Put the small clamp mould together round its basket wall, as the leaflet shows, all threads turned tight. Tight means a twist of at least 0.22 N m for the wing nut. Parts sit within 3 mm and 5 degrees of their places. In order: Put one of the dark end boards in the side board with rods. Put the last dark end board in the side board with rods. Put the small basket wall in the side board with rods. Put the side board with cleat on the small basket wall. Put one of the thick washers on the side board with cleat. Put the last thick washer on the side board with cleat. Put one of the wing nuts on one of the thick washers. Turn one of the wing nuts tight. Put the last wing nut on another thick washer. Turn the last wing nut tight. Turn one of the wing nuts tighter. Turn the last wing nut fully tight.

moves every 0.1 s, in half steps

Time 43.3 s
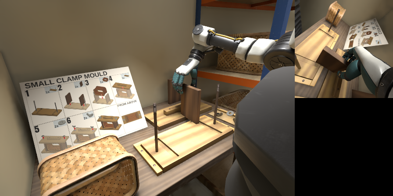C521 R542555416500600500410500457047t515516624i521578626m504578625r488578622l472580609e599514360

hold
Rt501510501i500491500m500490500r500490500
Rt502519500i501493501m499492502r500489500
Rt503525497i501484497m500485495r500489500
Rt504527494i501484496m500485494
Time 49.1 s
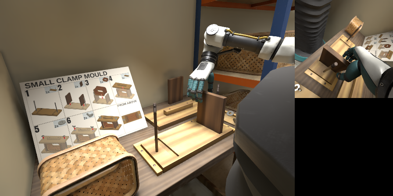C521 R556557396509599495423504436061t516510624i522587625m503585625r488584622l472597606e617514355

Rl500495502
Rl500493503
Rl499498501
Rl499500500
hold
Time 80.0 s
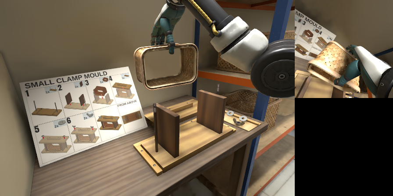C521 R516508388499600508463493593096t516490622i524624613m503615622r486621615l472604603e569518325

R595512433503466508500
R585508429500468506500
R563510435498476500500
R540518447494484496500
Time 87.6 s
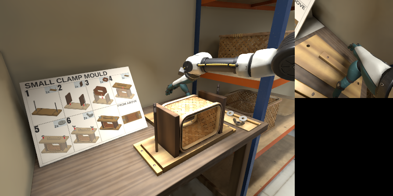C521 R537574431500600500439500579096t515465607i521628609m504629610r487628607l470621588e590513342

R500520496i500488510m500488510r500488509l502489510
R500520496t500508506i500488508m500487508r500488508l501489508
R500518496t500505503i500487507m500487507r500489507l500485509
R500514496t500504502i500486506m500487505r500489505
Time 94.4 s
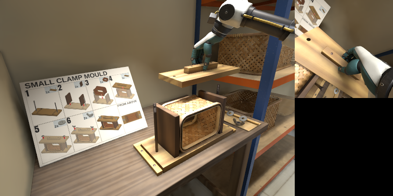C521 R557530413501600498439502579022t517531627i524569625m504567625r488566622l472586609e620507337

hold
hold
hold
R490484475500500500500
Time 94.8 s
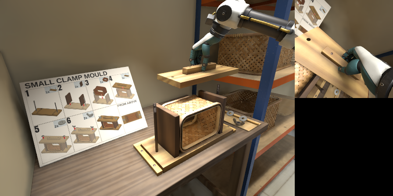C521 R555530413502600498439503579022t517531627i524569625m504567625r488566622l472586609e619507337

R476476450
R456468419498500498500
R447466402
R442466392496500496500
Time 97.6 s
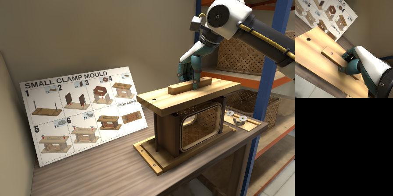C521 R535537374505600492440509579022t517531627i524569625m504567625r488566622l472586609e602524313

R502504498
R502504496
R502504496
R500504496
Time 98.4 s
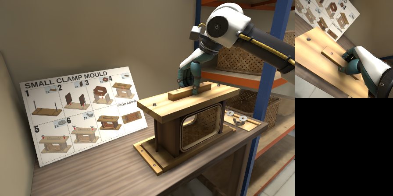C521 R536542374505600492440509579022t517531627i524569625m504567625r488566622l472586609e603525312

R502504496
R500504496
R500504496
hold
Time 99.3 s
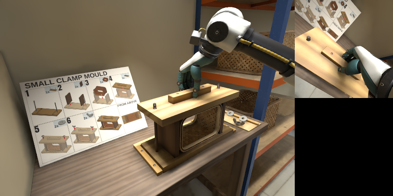C521 R535544374505600493440509579024t518530627i524570625m504568625r487567622l472586609e604526311

R502478496t500495499i500505500m500505500r501505500l500506500
R500458496t499479497i500518500m500513500r500512500l501510497
R500448496t498476497i498523500m500519500r500519500l500513495
R500456496t498482498i497515500m500514500r500513500l500509496
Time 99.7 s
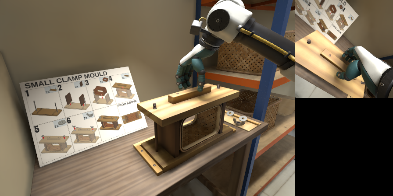C521 R535538373505600493440509579064t516509624i523591625m504585626r488583622l472599605e602525312

R502474498t499494500i498502500m500505500r500507500l500503499
Rt499500500i499493500l500497501
Rl500494503
R500496496l500494503
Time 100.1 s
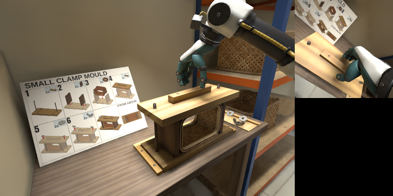C521 R536536374505600492440509579064t515507624i522586625m504587626r488586622l472595607e602524313

Rl500494502
Ri499501500m500499500
Rt500495501i498506501m500488496r500494499l500496501
Rt500488500i496513500m501466479r500475490l502481502
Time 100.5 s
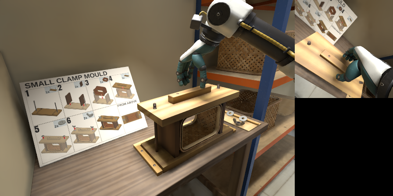C521 R535536373505600493440509579065t515506624i521588626m504583625r488585622l472590609e601524313

Rt500484499i495516499m502461461r501457467l506457490
Rt500486498i496513498m502473459r502463452l507451465
Rr502482458l503471452
Rm501497490r501496481l501493464
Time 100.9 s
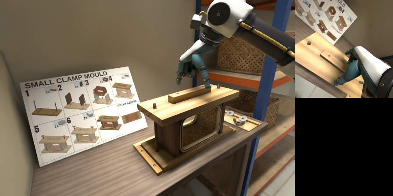C521 R535536373505600492440509579071t515488623i516605624m506544579r490540571l479537569e601524313

Rm500499494l500501486
Rm500500496r500500498
Rr500500498l500500498
Rr500500498l500501497
Rr500500498
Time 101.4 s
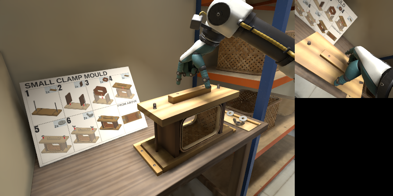C521 R535536373505600492440509579072t515488623i516606624m506543575r490540568l479539560e601524313

hold
hold
Rr500501499
hold
Rr500500499
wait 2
R521500510502500500500t500514502i499485502
R546504525504500500500t500517499i499483499
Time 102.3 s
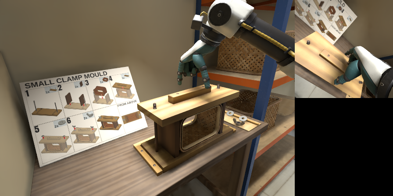C521 R537536375505600493440509579060t515495624i515597625m506543575r490540566l479539559e602524314

R575510542506500498500t500515497i500485496
R592512553506500498500t500510492i501488485
R603514558506500498500t501511485i501489484
R605512560506500498500t501510486i501491488
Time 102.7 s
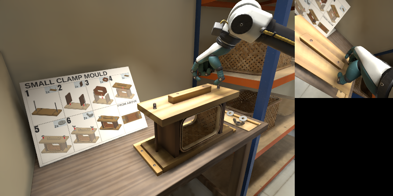C521 R555539385507600497440507580033t516513613i516578609m506543575r490540566l479539559e622522323

R605516556508500497500t500504492i500497496
R602520554508500497500t499501498i500500499
R602532551508500495500t500504499i501496499m500500498r500500499l500500499
R598542549506500496500t500503499i500499500m500500499r500501500l501500500
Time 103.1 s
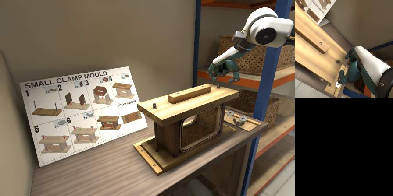C521 R574544396510600502440505580027t516517608i517575607m506543574r490540566l479539559e648511332

R593560541506498496500t500503499i500497499m500500499
R587572532t500500499i499502500m500500501r500500501l500500501
R580584522504498498500
R577590516506498498500i500502501
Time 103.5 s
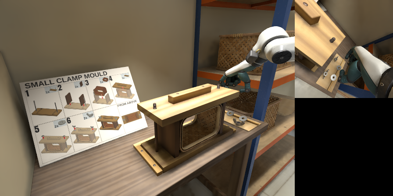C521 R590559403511599504439504579026t516518606i516576607m506543574r490540566l479539560e664500334

R575596510506496498500
R569596505506496500500
R556592502
R542584499504498502500
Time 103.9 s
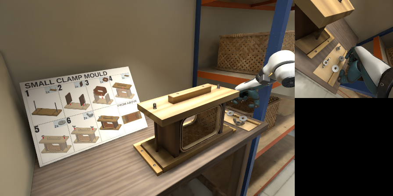C521 R603577404511599507437502578027t516518606i516576608m506543574r490540567l478539560e668504328

R522564496
R508544497
R498520498
hold
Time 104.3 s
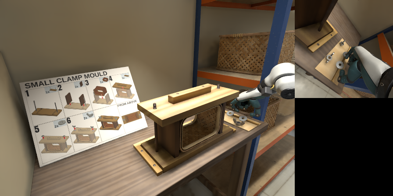C521 R605585404511599508437501578027t516518606i516576608m506543574r490540567l478539560e665511323

R498498498
hold
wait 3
R496496500
hold
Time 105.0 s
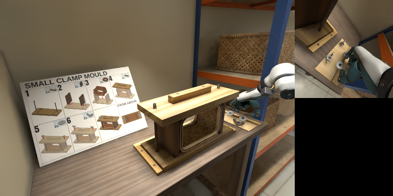C521 R605585404511599508437500578027t516518606i516576608m506543574r490540567l478539560e665511323

hold
R500498498
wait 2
R500514498
R500532498502502500500
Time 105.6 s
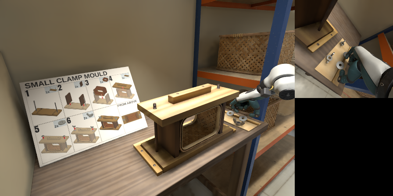C521 R605587404511599508437500578027t516518606i516576608m506543574r490540567l478539560e664512323

R500540498
R498530500
R498516500
hold
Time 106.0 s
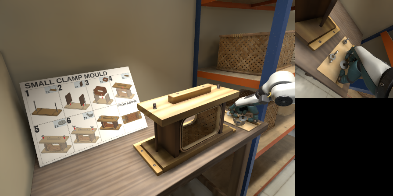C521 R604592405511599509437500578026t515519606i516576608m506543574r490540567l478539560e659517321

hold
Rt501499501
hold
Rt501504500i500495500
hold
R500504498500500500500i500495500
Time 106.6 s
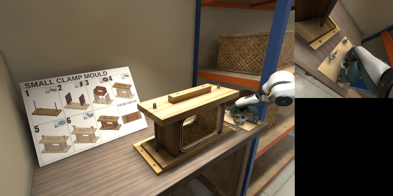C521 R605592404511599509438500578023t515520606i517572608m506543574r490540567l478539560e659517321

Ri500495500
Rt501503501i500495500
R500502500t501500501i501495500
Rt501498501i501495500
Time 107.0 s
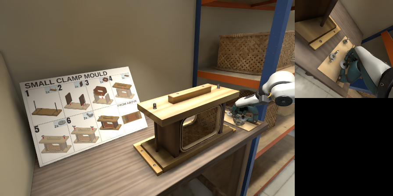C521 R605592404511599509437500578019t516521606i517567608m506543574r490540567l478539560e659517321

Ri501495500
Ri500495500
Ri500495500
Ri500495500
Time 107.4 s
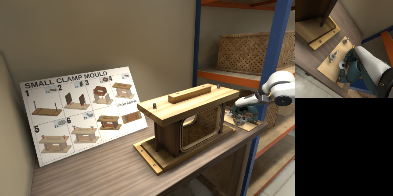C521 R604592405511599509437500578018t516520606i518561608m506543574r490540567l478539560e659517321

Rt500501500i500499499r500500499
Rt501504500i501497498m500500497r500500497l501500498
hold
Rt501504500i501496498m500500497r500500497l501500497
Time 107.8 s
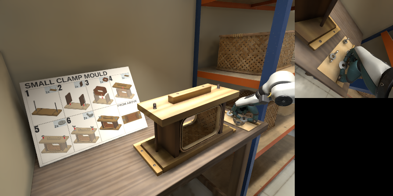C521 R605592404511599509437500578016t516522606i518562608m506543572r490540564l479539558e659517321

Rm500500497r500500497l501500497
R500498498m500500497r500500497
R498492498t500502499m500500497r500500497l500500498
R498480500m500500497r500500497l500500498
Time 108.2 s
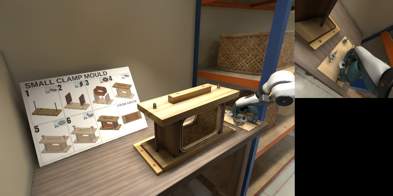C521 R605592404511599509438500578016t517522607i518563609m506543568r490540560l479539555e660516321

R498466498
R498460498m500500497r500501498l500501498
R498464496
R500476498
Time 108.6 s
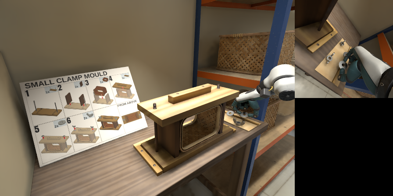C521 R604586405511599509437500578016t517522607i518563609m506543565r490541558l479540553e664513323

R498486498m500501499r499501499l500501499
hold
hold
hold
R496474498
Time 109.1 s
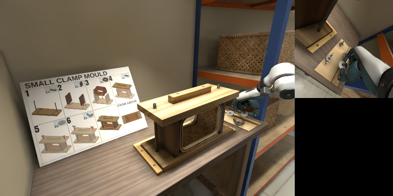C521 R604585405511599509438500578016t517522607i518563609m506544564r490541557l478541552e664512323

R492448499498502504500
R474418498495502508500
R457406493491504513500
R439396491491504515500
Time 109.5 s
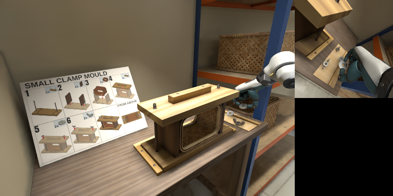C521 R600573404506600506439499579016t517522607i518563609m506544564r490541557l478541552e669502329

R433398487491506515500
R427400485491506517500
R427402483489506517500
R426404481489506517500
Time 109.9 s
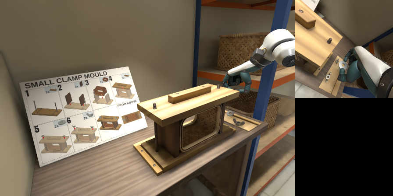C521 R588557402497600501441498581016t517522607i518563609m506544564r490541557l478541552e669490337

R426410477489506517500
R426420473489506519500
R432434473492506521500
R446464478491506519500
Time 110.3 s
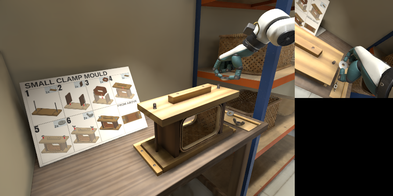C521 R573540397484599494446496584016t517522607i518563609m506544564r490541557l478541552e665488340

R461492483491504515500
R477516488493504511500t499501499i501494497r500501500
R487524493
R496520496
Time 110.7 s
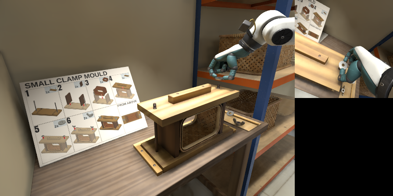C521 R567541395476597490448496585016t517522607i518562608m506544564r490542557l478541552e661497337

hold
hold
hold
R500498498498500500500
R500502500494500500500
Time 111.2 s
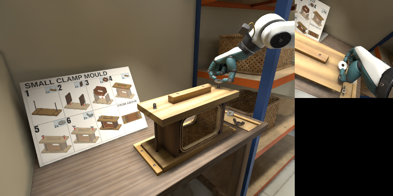C521 R567542395476597490448496585017t517522607i518562608m506544564r490542557l478541552e661499336

R500504502490500499500
R500506502490500499500
R500510500492500501500
R500516500
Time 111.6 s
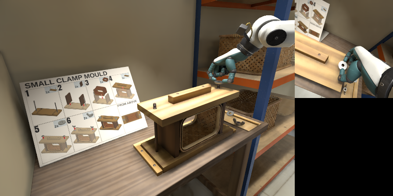C521 R567544395476596484448501586017t517522607i518562608m506544564r490542557l478541552e659500336

R500518498498500500500
R498518498
R498520498
R498516498
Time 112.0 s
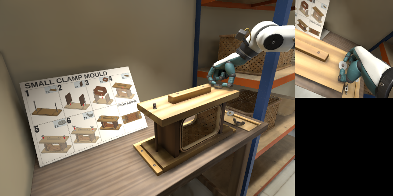C521 R567547395476596483448502586017t516521607i518562608m506544564r490542557l478541552e657503334

R500508498
R500502498t499503498
hold
hold
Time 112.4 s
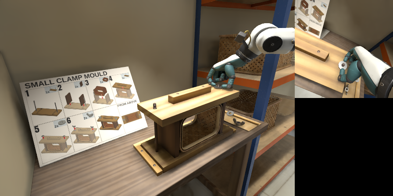C521 R567549395476596483448502585017t517522606i518562608m506544564r490542557l478541552e657504334

Rt499501499i500497499
Rt500499500i500499500
Rt500498500i500502500
Rt499496500i500505500
Rt497491505i498516500m500499503r500500502l500500502
Rt499493504i498515500m500499506r500500503
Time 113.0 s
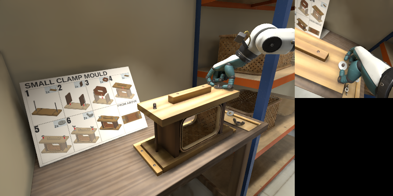C521 R567549395476596483448502585025t516518608i517572608m506544566r490542559l478541553e657504334

Rt499493504m500500506r500499504l501498505
Rt499493502i499502499m500500506r500500504
R502490496i500499500m500500504l500500503
R502470496t499493502m500500503r500500502l500500502
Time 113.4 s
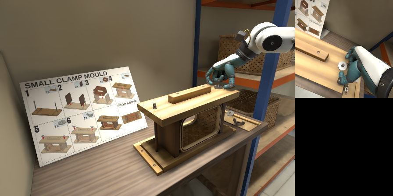C521 R567548395477596483448503586034t515512610i516577608m506543573r490542563l478540557e657504334

R504456502502500498500i500499500r500500502l500500502
R511454513506498494500t501504497
R526482524507498487500t501508496r500499501
R541516537511498485500r500499501
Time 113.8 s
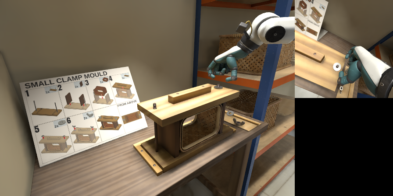C521 R571543399482597486448502585030t516515608i516576607m506544574r490541565l478539559e659497338

R554550546511500483500
R562574550511500483500r500499501
R566584549511500483500t500501499
R568588547513500483500
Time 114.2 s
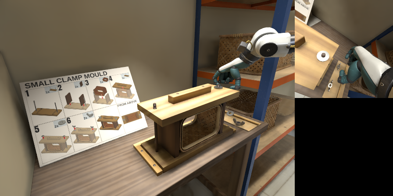C521 R583557409492599493448502585028t516517607i516576607m506544574r490540566l478539559e658502335

R565590543513500483500
R561592540513500483500
R553592532513500483500
R540590523511498485500
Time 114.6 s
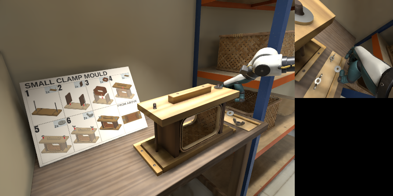C521 R594575417503600500448501585027t516518606i516576607m506544574r490540566l478539559e653510331

R525576512509498489500
R510556503
R502532498
R500514498
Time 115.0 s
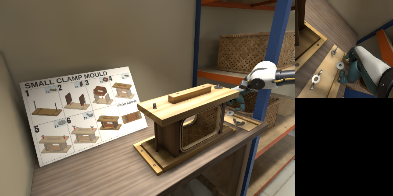C521 R597585418506600503447501585027t516518606i516576607m506544574r490540566l478539559e646516328

R500500498
hold
hold
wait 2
R500500498496502504500
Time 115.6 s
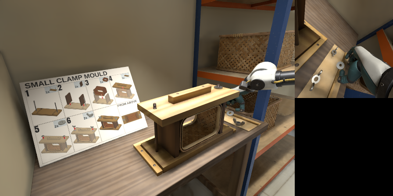C521 R597586418506600503447501585027t516518606i516576607m506544574r490540566l478539559e645516328

R500506500495502510500
R500518500495502510500
R500528500496502506500
R500530496
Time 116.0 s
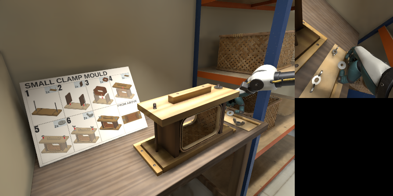C521 R597589418501600500448501585027t516518606i516576607m506544574r490540566l478539559e643516328

R498524496
R500512496
hold
hold
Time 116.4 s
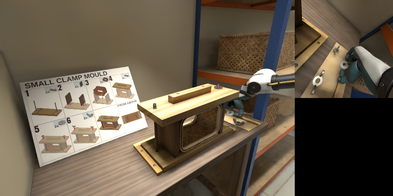C521 R597592418501600500448500586027t516518606i516576607m506544574r490540566l478539559e640517328

hold
Rt501504500i500495500
hold
hold
Rt501503500i501495500
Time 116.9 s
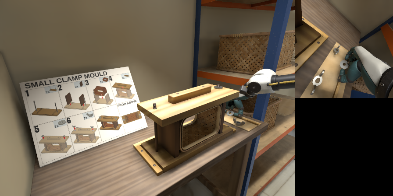C521 R597592418501600500448501586022t516520606i517572607m506544574r490540566l478539559e640517328

hold
Rt500499501i500496501
R500500496500500502500t500497501i500496501
Ri500496501
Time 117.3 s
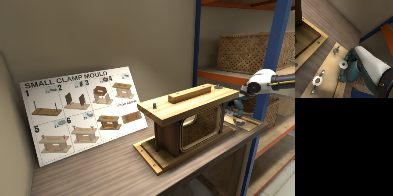C521 R597592418501600500448500586019t516521606i517567608m506544574r490540566l478539559e640517328

R500502496i501495500
Ri501495500
Ri500495500
Ri500495500
